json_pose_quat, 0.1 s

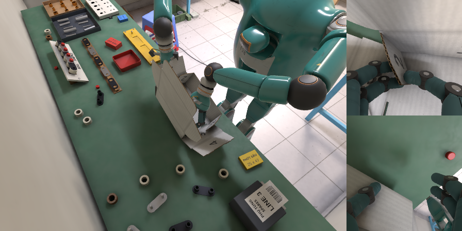R 477 -145 93, -7 11 -99, -79 -61 -1, 79, tips 0 -46 146, 12 50 146, -12 50 147. L 545 82 42, 56 16 -81, 15 -98 -9, 3, tips 0 8 129, 12 -18 136, -12 -6 131. Base. Camera 842 424 751, -32 -48 -82, -83 56 -1
{"right": {"position": [0.477, -0.145, 0.093], "rotation": [0.034, -0.896, 0.440, 0.053], "gripper": 0.079, "thumb": [0.000, -0.046, 0.146], "index": [0.012, 0.050, 0.146], "middle": [-0.012, 0.050, 0.147]}, "left": {"position": [0.545, 0.082, 0.042], "rotation": [0.065, -0.950, -0.058, -0.301], "gripper": 0.003, "thumb": [0.000, 0.008, 0.129], "index": [0.012, -0.018, 0.136], "middle": [-0.012, -0.006, 0.131]}, "base": [0.000, 0.000, 0.000]}

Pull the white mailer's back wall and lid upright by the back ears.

{"right": {"position": [0.488, -0.151, 0.090], "rotation": [0.011, -0.963, 0.266, -0.032], "gripper": 0.092, "thumb": [0.000, -0.059, 0.145]}, "left": {"position": [0.540, 0.071, 0.037], "rotation": [0.060, -0.953, -0.041, -0.295], "gripper": 0.000, "thumb": [0.000, -0.007, 0.116], "index": [0.012, 0.010, 0.120], "middle": [-0.012, 0.010, 0.121]}}
